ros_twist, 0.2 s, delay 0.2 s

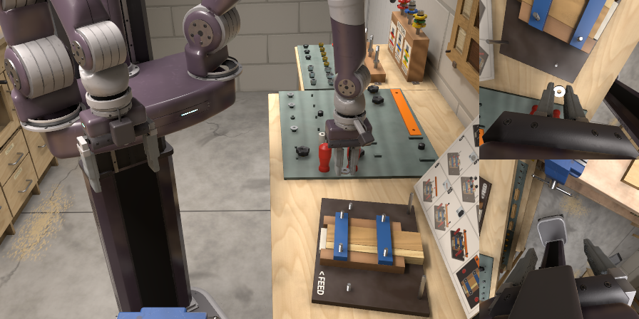R 322 -138 1162, 0 0 -100, 0 -100 0, 94. L 328 372 972, -1 1 -100, -50 -87 -1, 22. Base. Camera 1030 -325 1630, -73 43 -54, 53 85 -4

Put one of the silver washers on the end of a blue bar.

right_twist: {linear: {x: 0.001, y: -0.002, z: 0.000}, angular: {x: 0.00, y: 0.00, z: 0.00}}
right_gripper: {position: 0.094}
left_twist: {linear: {x: 0.119, y: -0.117, z: -0.041}, angular: {x: -0.01, y: 0.02, z: 0.02}}
left_gripper: {position: 0.012}
cmd_vel: {linear: {x: 0.000, y: 0.000}, angular: {z: 0.00}}
